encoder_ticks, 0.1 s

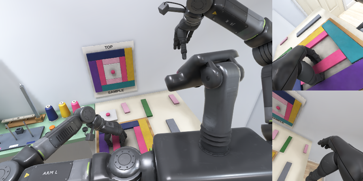R joints 145 12 -70 79 -88 112 -112, 437 -5 413, 0 0 -100, 100 0 0, 96, tips 15 -12 123, 21 106 124, 4 106 125, -13 107 122, -28 104 102. L joints 104 96 -91 130 118 -65 -53, 322 298 21, 0 0 -100, -18 98 0, 30, tips 15 -23 124, 24 -68 126, 6 -68 125, -10 -43 56, -22 -42 50. Torso joints 151. Base. Camera -176 178 640, 84 1 -55, -3 -100 -7
3701,2188,1251,2948,1048,3324,776,96,15,-12,123,21,106,124,4,106,125,-13,107,122,-28,104,102,3226,3146,1008,3524,3395,1303,1448,30,15,-23,124,24,-68,126,6,-68,125,-10,-43,56,-22,-42,50,151,0,0,2048

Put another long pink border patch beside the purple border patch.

3701,2187,1251,2948,1048,3324,776,96,15,-12,123,21,106,124,4,106,125,-13,107,122,-28,104,102,3226,3141,1011,3528,3383,1300,1468,15,15,-29,123,24,-65,125,6,-65,124,-10,-43,56,-22,-42,51,151,0,0,2048
